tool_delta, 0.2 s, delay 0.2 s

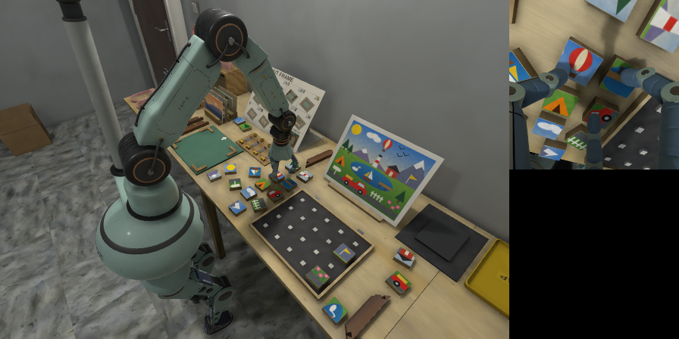R 77 741 770, 1 100 -1, 58 -1 -82, 66, tips 0 -41 147, 35 20 146, -36 21 146. Base. Camera 805, -2 69 73, 100 4 0

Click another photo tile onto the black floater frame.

R505472505501501501501t500500500i501500500m500500500 B500500500
